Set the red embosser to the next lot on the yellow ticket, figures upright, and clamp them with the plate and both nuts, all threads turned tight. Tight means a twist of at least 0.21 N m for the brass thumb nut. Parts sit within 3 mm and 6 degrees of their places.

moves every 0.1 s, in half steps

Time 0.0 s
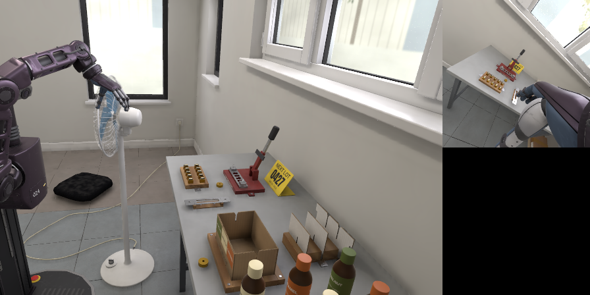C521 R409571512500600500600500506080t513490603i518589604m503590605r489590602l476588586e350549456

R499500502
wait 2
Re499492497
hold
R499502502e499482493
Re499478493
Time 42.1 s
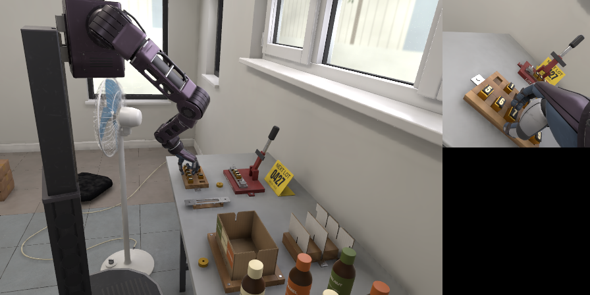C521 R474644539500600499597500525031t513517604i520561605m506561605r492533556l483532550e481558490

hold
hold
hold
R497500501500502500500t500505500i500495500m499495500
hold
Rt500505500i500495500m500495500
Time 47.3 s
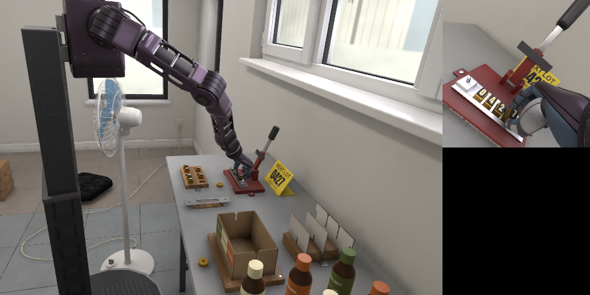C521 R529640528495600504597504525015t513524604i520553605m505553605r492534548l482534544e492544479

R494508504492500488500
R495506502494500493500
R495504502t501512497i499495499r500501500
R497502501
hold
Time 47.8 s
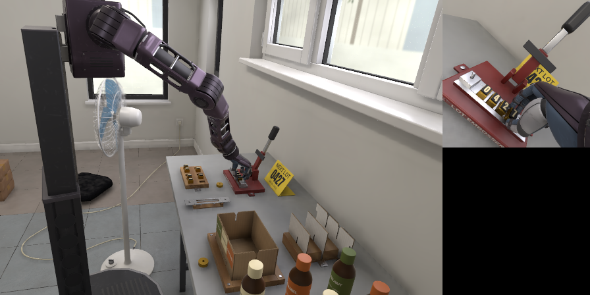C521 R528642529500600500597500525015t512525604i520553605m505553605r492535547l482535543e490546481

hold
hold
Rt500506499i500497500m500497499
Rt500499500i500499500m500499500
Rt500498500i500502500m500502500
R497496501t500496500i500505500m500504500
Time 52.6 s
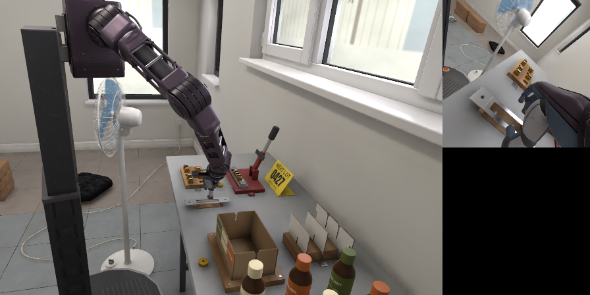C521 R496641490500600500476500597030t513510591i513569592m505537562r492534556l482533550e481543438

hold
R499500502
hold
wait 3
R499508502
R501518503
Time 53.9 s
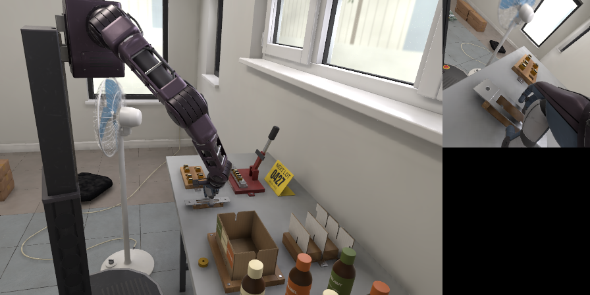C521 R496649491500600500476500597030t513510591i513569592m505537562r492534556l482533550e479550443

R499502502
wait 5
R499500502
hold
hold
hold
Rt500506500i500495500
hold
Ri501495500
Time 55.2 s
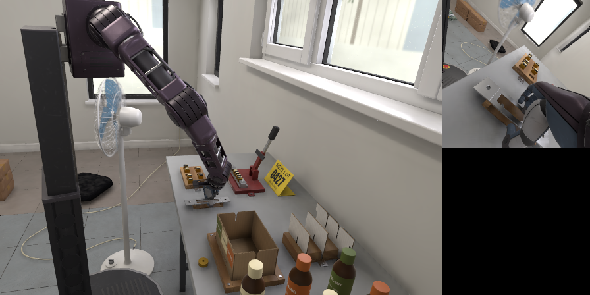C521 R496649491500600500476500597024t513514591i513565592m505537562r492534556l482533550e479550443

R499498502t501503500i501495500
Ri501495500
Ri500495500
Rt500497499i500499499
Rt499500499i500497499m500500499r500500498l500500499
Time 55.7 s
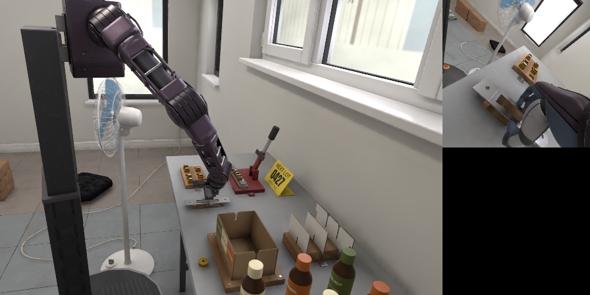C521 R496649491500600500476500597020t514516591i514560592m505537562r492534556l482533550e479550443

Rt500504499i501496498m500500497l501500498
Ri501495498r500500497
Rt501506499i501494499m500500497l501500498
R499498502i501494499m500500497r500500498l500500498
R497486501t500506499i501494499r500500498l500500498
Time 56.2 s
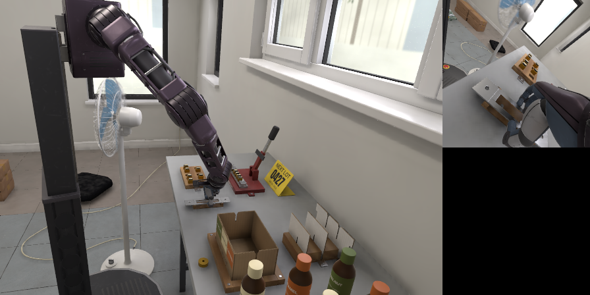C521 R497649491500600500476500597018t514517590i514558591m505537558r492534553l483533547e479550443

R499468502m500500497r500500498l500500498
R500446504498502499500t500503499i500495499r500500498
R503430508498506499500
R509436519500518500500
R517454531502530501500t500505498i501494498m500501499r500501499l500501499
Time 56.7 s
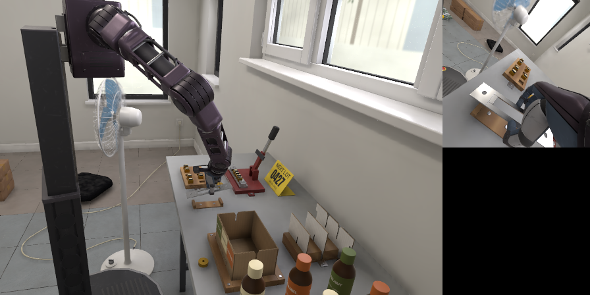C521 R498636492501600500482501598017t514518591i514558592m505537555r492533550l482533545e483539438

R529476549500546500500t500507497i501492497r500501498
R538490564500560500500
R545496575500568500500m500500499l500501499
R546498576500570500500
R547498574500570500500m500500499r500501499l500501499
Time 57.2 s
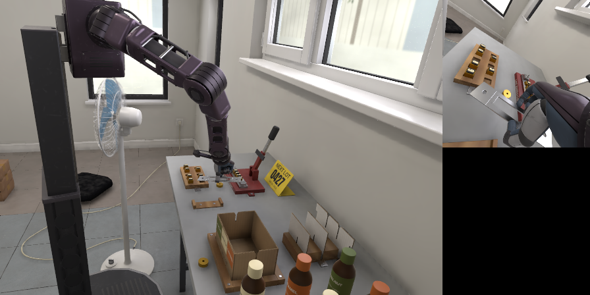C521 R508633508500600500533500594018t514518591i514559592m505538554r492534548l482535544e492534450

R546498571501572498500
R547498574499572497500e512516574
R546498571498570499500e503526571
R542500570499570502500r499501499l500500499e499526575
R541498569500566500500e496522583
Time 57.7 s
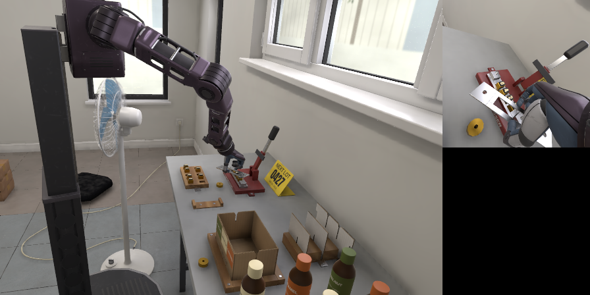C521 R520633526499600500582501557018t514518591i514559592m505538553r492535548l482535543e495538470

R534502560498556499500e491522579
R526504548498546499500e487520566
R515508532501530498500e487520547
R508510518501516498500
R503510508501506498500
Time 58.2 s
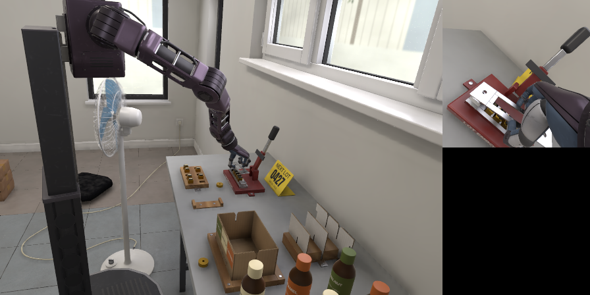C521 R526635537500600500597501525018t514518591i514559592m505538553r491536547l481535542e492542485

R499510502
R497508501
R497506501500500500500
R497504501
hold
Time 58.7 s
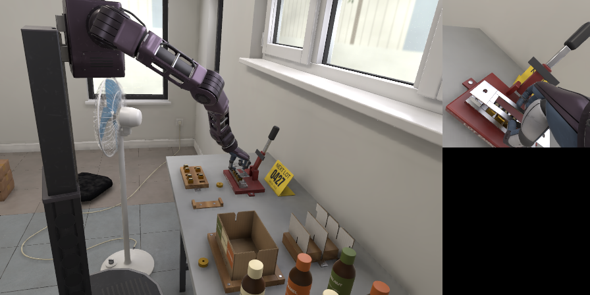C521 R527637537500600500597500524018t513518591i514559592m505538553r491536547l481535542e491544486

R497500501
hold
hold
R496500498507502509500
R497502497515502517500
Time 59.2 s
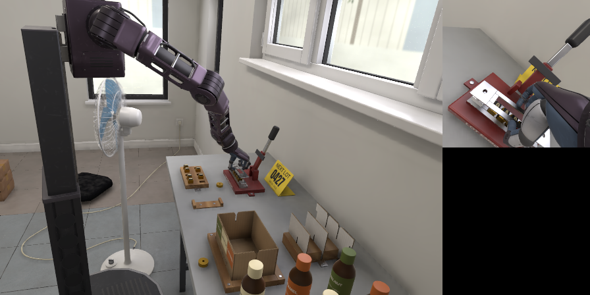C521 R526638537495600503597504523018t513518591i514559592m505538553r491536547l481535542e491544486

R497504497512502514500
R498506499
R497506501
hold
R499500502
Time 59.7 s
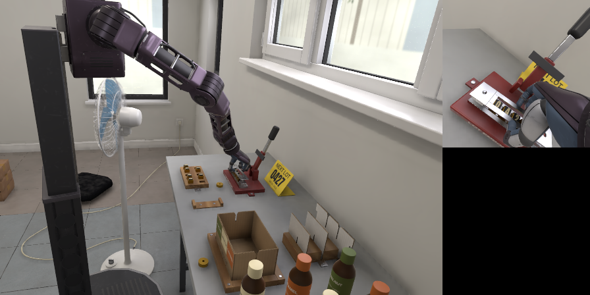C521 R526639537491599507597507523018t513518591i514559592m505538553r491536547l481535542e491545485

R499502502
R497502501
R494502500
R496502500
R497502501
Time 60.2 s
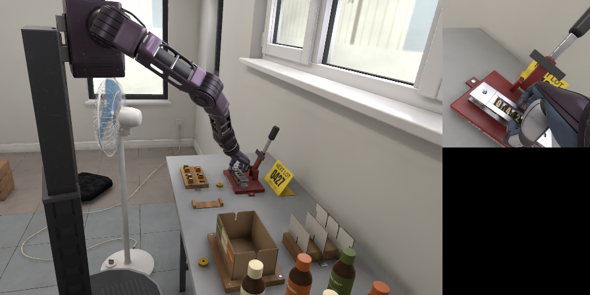C521 R526640537491599507597507523018t513518591i514559592m505538553r491536547l481535542e490546485

R499504502
R497504501
R497502501
R497500501
hold
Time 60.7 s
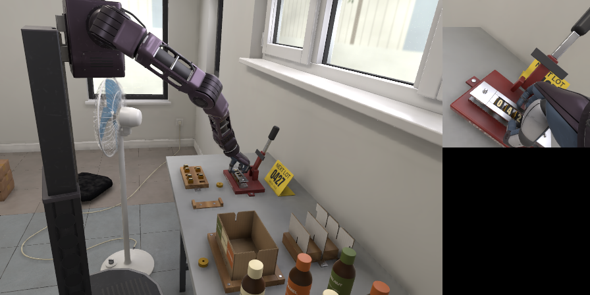C521 R526641537491599507597507523018t513518591i514559592m505538553r491536547l481535542e490547486

hold
R498500499t501505498i501494498
R498502499t500502499i500498499
R497502501t500499500i500501500
R497502501t499496500i499503500
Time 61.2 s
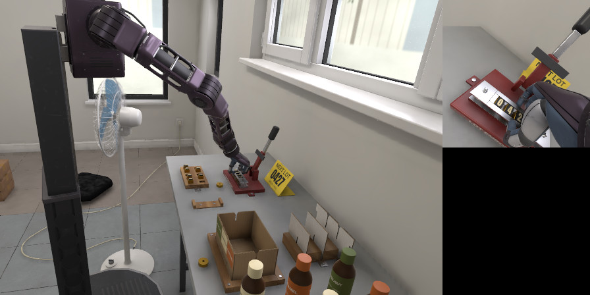C521 R526642537491599507597507523019t514517591i514559592m505538553r491536547l481535542e489547486

Rt499494500i499505500
R497496501t498494500i499509500m500499504r500499504l500499503
R497482501499500497500i499507499m500499506r500499503
R497468501496500494500i500504499m500499506r500498506l501498505
R494452500491500490500m500500505r500500503l500499502e522464488
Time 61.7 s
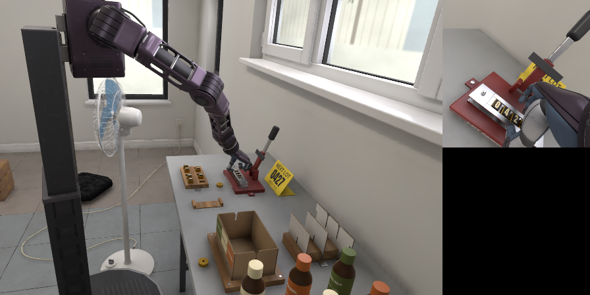C521 R526638537494600505597505523029t511511591i513568591m505536559r491534552l482533547e491545484

R488442497490500487500t501500499r500500503l501498503e525458487
R474452489491500490500m500500502r500500502l501499502
R459470483
R456488480m500500501r500500502
R465494481l500501501
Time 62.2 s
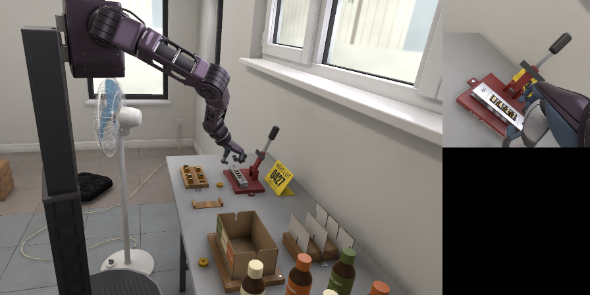C521 R519629533500600500597500523029t513511590i513568591m505537562r491534555l482532549e495539479

R479500489r500500501
hold
hold
hold
Rt501500501i500500502m500500501
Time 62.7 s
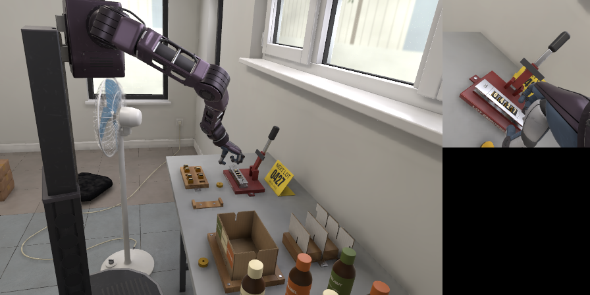C521 R518630532500600500597500522029t513511591i513568591m505537562r491534555l482533550e495539477

R497498501t501497506i500505508m500501510
Rt502490512i502513513m499512529
Rt499483512i505518511m499531539
Rt500483507i505514505m500548531
Rt500489501i505506500m501536515
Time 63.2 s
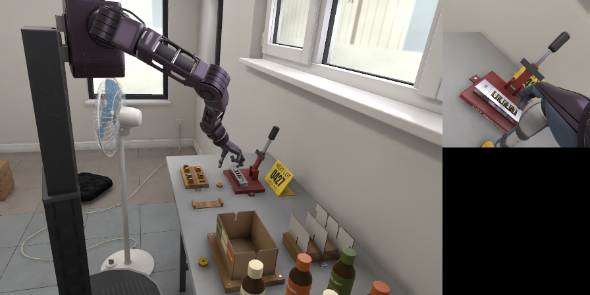C521 R518629532500600500597500522075t513493604i518588605m504573606r491534555l482533550e495539477

Rt499495499m501523502
Ri502501500m501511499
hold
R496498500498494499500t500511501i500485501m500489500
R494494500498486499500i500488501m500488500
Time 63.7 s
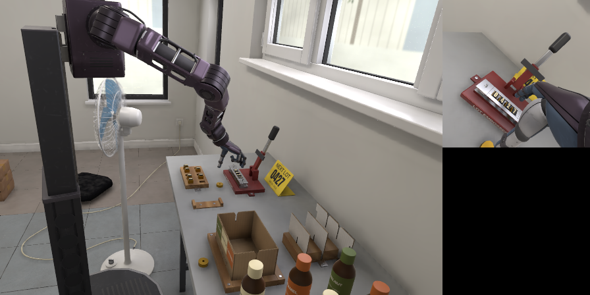C521 R517629532500600499597500525073t513495604i520580606m505582606r491534555l482533550e495539477

R493490497500470500500t500514501i500488500m500489500e509480484
R489484495500452500500t500511500i500490500m500489500e510472470
R486478492500438500500t500505500i500499500m500496500e509474454
R483476493500430500500t500505500i500497500m500497500r500500499
R483474493500428500500t500504500i500496500m500495500r500499500
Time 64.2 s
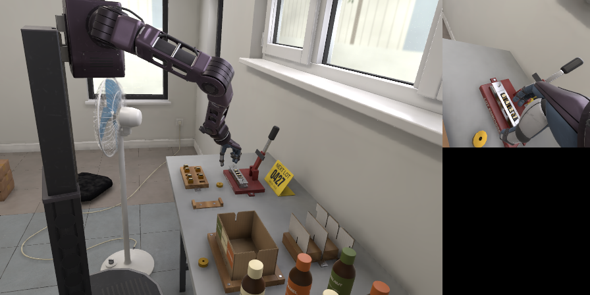C521 R515625530500600499573500568051t513508605i520572606m505572606r491534555l482533550e497533469

R483474493500428500500i500496500
R483476493502428501500t500503500i500496500r500500501
R485476494502428501500t500504499m500498499r500501500
R486476492500428500500t500501500
R483476493500428500500
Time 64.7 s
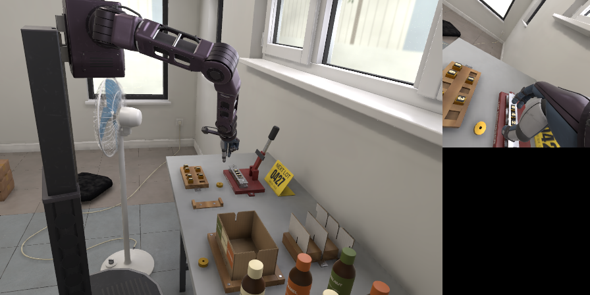C521 R511619528501600500518500598041t513512604i520567606m505566605r491534555l482533550e499523465

R483476495499430502500t500499500m500501500
R483476493499430502500e506478516
R485478494499436502500e504486512
R487482495499446502500e501496507
R490486498500460500500e500500504
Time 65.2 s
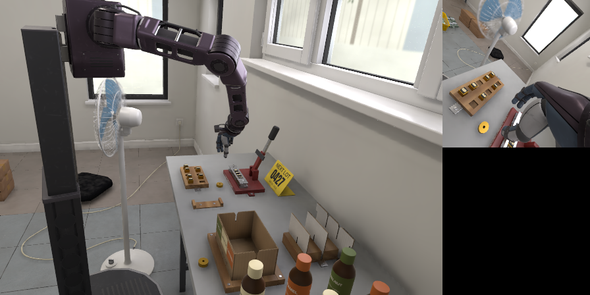C521 R508613526500600500463500593042t513512604i520567606m505567605r491534555l482533550e501518468

R492490499500474500500e500504500
R494494500500488500500e499502497
hold
hold
R497500501500500500500
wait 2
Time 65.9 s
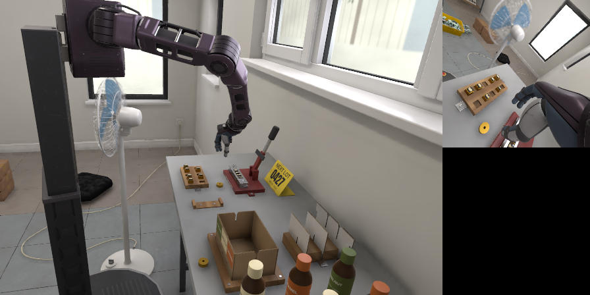C521 R508613526500600500455500589042t513512604i520567606m505567605r491534555l482533550e501519468

R497506501e500508500
R497520501e500522500
R497536501e500536500
R497548501e500548500
R497556501e497556501
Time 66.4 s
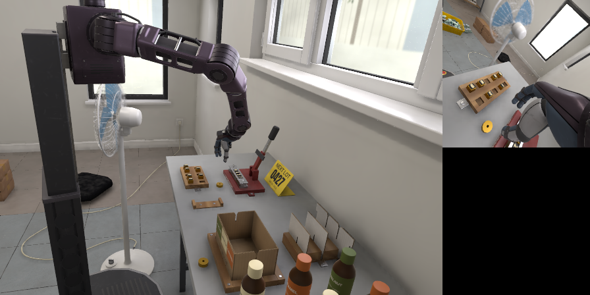C521 R508620526500600500455500589042t513512604i520567606m505567605r491534555l482533550e501525469

R497544501e498546499
R497534501e501536498
R497536501e501538498
R497544501e500546500
R499542502e500544500
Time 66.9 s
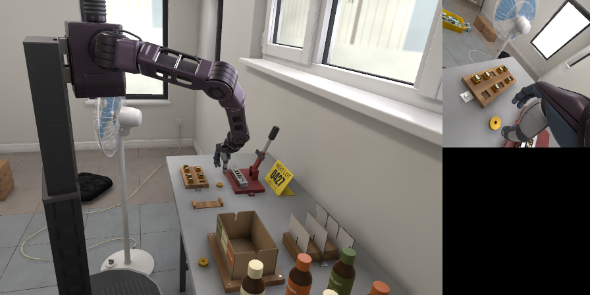C521 R508631526500600500455500589042t513512604i520567606m505567605r491534555l482533550e500537469

R497540501e501542498
R497542501e501544498
R497540501e501544498
R497532501e502536496
R497518501e502522496
